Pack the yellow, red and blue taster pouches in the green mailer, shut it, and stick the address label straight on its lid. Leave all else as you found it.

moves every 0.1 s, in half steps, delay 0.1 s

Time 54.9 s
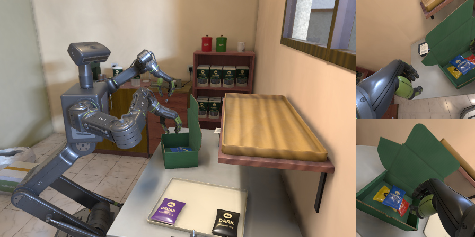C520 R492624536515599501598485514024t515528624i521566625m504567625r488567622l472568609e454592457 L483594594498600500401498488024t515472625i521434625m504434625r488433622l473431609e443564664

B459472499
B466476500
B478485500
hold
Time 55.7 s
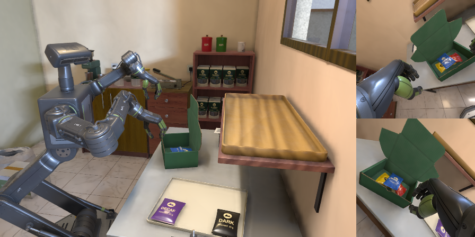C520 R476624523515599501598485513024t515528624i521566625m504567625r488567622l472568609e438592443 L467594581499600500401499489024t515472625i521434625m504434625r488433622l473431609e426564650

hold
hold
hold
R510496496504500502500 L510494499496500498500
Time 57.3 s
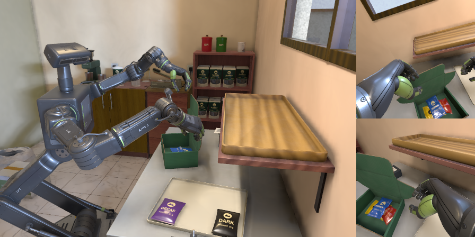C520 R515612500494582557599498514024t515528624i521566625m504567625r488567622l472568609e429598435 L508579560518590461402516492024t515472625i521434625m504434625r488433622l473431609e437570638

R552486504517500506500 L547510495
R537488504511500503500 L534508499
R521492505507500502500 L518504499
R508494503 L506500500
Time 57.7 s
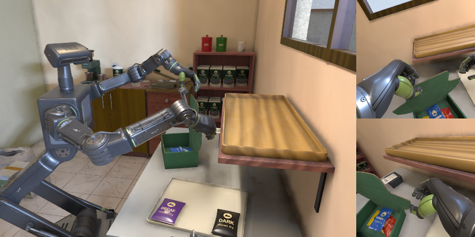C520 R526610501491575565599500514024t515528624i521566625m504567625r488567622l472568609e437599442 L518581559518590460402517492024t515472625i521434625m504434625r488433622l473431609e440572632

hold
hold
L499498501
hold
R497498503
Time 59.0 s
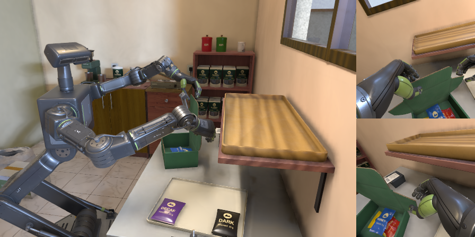C520 R526617508490574566599500515022t515528624i521565626m504566625r488566622l472567609e438602443 L519590559520590460402518491022t515471625i521435625m504435625r488434622l472432609e441578634

Rt500503500i500494500m500495500r500495500l500495500 L497504500t500495500i500505500m500505500r500505500l500506500
Rt500503500i500494500m500495500r500495500l500495500 Lt500495500i500505500m500505500r500505500l500506500
R499496501t500503501i500494500m500495500r500495500l500495500 Lt500495500i500505500m500505500r500505500l500506500
Rt500503501i500494500m500495500r500495500l500495500 L497498503t500495500i500505500m500506500r500505500l500506500
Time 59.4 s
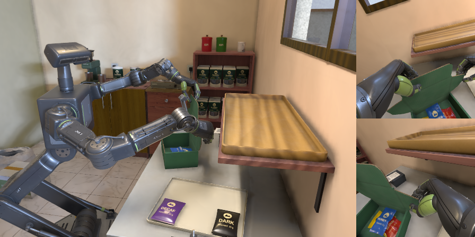C520 R525619510490574566599500515011t515532624i521557626m504559625r488559622l472560609e438603443 L519592559520590460402518491008t515464625i521441625m504442626r488441622l472440610e441579634

Rt500504500i500494499m500495500r500495500l500495500 Lt500495500i500505500m500506500r500505500l500506500
Rt500506500m500495500r500495500l500495500 Lt500495500i500506500r500505500
Rt499506500i499499500 Lt500494498i500502499m500501499r500506500l501504500
Rt500503499i499498500m500500499r500494500l501495500 Lt501487495i499505497m500502498
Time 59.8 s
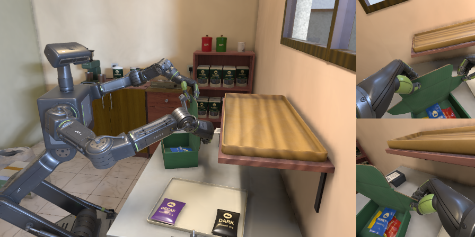C520 R525619510490574566599500515002t516536625i522552626m504553625r488553622l472554609e438603443 L519592559520589460402518491000t515461625i521445626m504447626r487447622l472447610e441579634

Rt501510496i499493497m500498498 Lt502481492i499508496m500504497r500503499
Rt502516493i499489495m500496497 Lt502480492i499509496m500505497r501504498
Rt502518493i499489495m500495498r500497499 Li500510496m501506497l500502499
Ri499489495 Lt501481492
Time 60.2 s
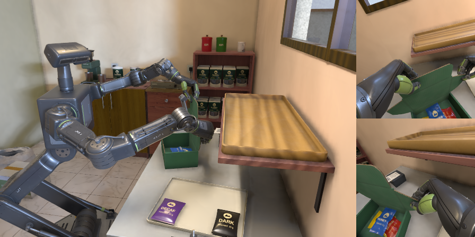C520 R525619510490574566599500515000t516538624i521551625m504552625r488548622l473549609e438603444 L519592559520590460402518491000t516459624i521445625m504447625r487449622l473449610e441579634

R497496503r501497498
Lm500505498
hold
Rm501496498r500499499
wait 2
L496498501502500496500e497494503
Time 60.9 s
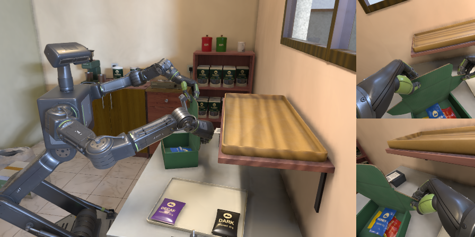C520 R525619510490574566599500515000t516538624i521551625m504551625r488547621l473549609e438603444 L519592559520590460402518492000t516459624i522446625m504448625r488449622l472450609e441579634

L493498501502500490500
L489498500502498479500
L487500501504498472500
L486502499506500468500
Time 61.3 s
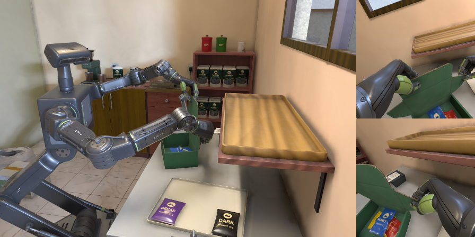C520 R525619510490574566599500515000t516538624i521551625m504551625r488547621l473549609e438603443 L518592559527588461404526492000t516459624i522445625m504448625r488450622l472450609e440579637

L485502498504500466500
L482504498504500466500
L482506498504500466500i498512495l502501500
L482508498506500465500e497526514
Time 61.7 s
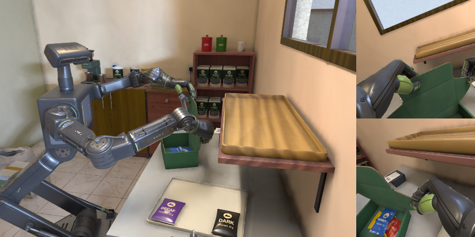C520 R525619510490574566599500515000t515538624i521551625m504551625r487548621l473549609e438603444 L516592559548580464413549493000t516459624i522444626m504448625r488450622l472450609e438583642

L480510499506500465500e495526515
L480514499504500466500
L483516499504498466500
L483520499506498465500t500483493i500515494l500501499
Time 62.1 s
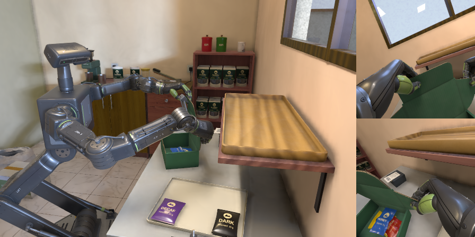C520 R525619510490574566599499515000t515538624i521551625m504552625r487548621l473549609e438603444 L513593558567567467428570496000t516458624i520443626m504448625r488451622l474450610e437589645

L483524499506498465500
L484528501504498466500t499484493i500514495m500505497
L484530501504500466500e497552500
L487538501506500468500e496548501
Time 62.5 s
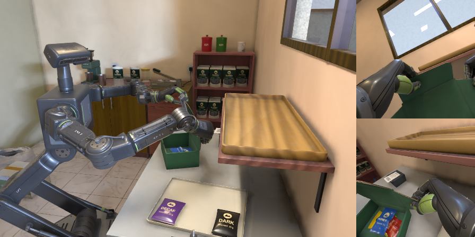C520 R525619510490574566599499515000t515538624i521551625m504552625r487548621l473549609e438603444 L509595558582548469449586498000t517458624i522443626m504447625r488450622l473450609e437599646

L487546501506498468500t499484494i498515494l499500500e496554496
L490556501504498469500e495560494
L494560503503498470500e493558493
Rt501517493r501500500 L497552503502498479500i499511496m501507497r501506497l501501500
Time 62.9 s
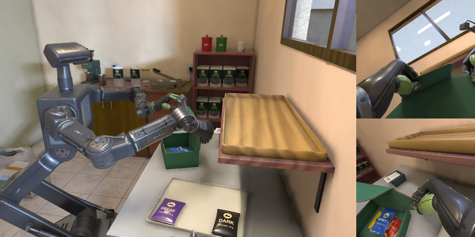C520 R525619510490574566599499515000t515538624i521552625m504551625r488547621l473549609e439603444 L506601557592527470472596502000t516458624i521445625m504446625r487448623l473449609e436609646

L500536503502498487500
Lt501481492i500507497m501506497
L503512503t501485494i500505498m500505498r501506497
L503504503498500507500t500495498i500502499m500502499r500502499l500501500
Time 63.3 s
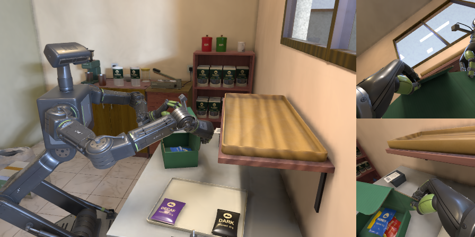C520 R525619510490574566599500515000t515539624i521552625m504551625r488548621l473549609e438603444 L505608557595515471485599504000t515460625i521447625m504446626r487446623l473448610e435615645

L503498503498500513500t500501500i499499500m500499500r500499500l500499500
L501484504496500522500t500503500i500497500m500497500r500497500l501498499
L500472503495498529500t500504500i500495500m500495500r500495500l500496500
L500462503494498532500t500512499i500486500m500487500r501488499l500483500
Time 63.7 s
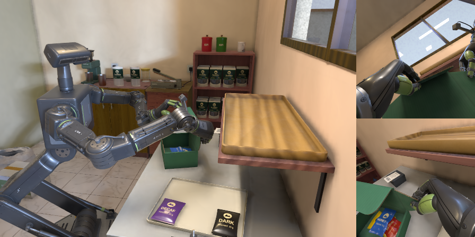C520 R525619510490574566599500515000t515539624i521552625m504551625r488548621l473549609e438603444 L505606557593523471477597503003t514463625i521445625m504444626r487444623l473447610e435613646

L500460503494500535500t500510500i500485500m500488499r501490498l500482499e507448505
L497456506494500535500i500487500m500492500r501493499l501492499e505440506
L486456508496500534500t501502500i500494500m500499500l500497499e501444507
L471458516493500534500i500503500m500502500l499500500e495446515
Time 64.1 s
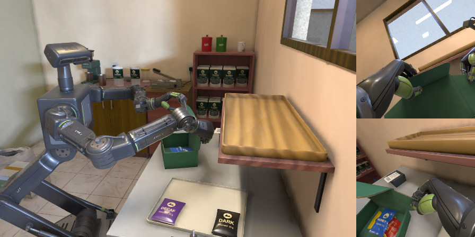C520 R525619510490574566599500515000t515538624i521551625m504552625r488548621l473549609e438603444 L505599557585544470453589499027t514473625i521430625m504432625r488433621l473431609e437603647

L462462524491502535500i500506500m500502500
L472476537490502534500
L485486549489502532500
L496498558486502532500
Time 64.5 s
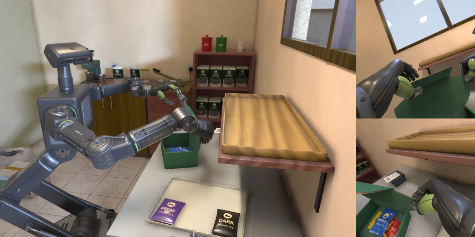C520 R525619510490574566599500515000t515539624i521551625m504552625r488548621l473549609e438603444 L499593562571562466433574495025t515473624i521433625m504433625r488433622l472431609e434593652

L502502564483502532500e457486548
L504502564482504530500
L503502562483504529500
Ri499488496r499500500 L507508561485502531500
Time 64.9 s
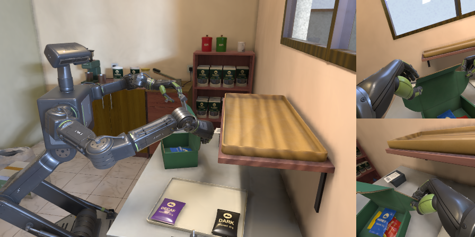C520 R525619510490574566599500515000t515539624i521551625m504552625r488548621l473549609e438603444 L499593574554572457417555489024t515473624i521434625m504434625r488433622l472431609e425591662

L513512559483502532500
L520518555483504532500
L528526551485504531500
L535532547483502529500
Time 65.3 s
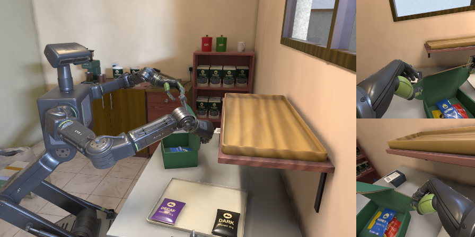C520 R525618510490574566599500515000t515538624i521551626m504552625r487548621l473549609e438603444 L501597586535577447407533485024t515473624i521434625m504434625r488433622l472431609e418591668

L539538543483502529500
L540540537485502528500
L537536531488502525500
L526526522491502517500
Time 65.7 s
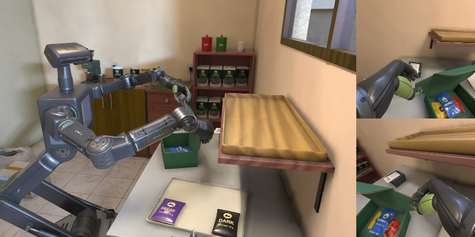C520 R525619510490574566599500515000t515538624i521551626m504552625r487548621l473549609e438603444 L509605595518576437402510485024t515473624i521434625m504434625r488433622l472431609e419594668

L515514513495502510500
L505506506497500506500
hold
hold
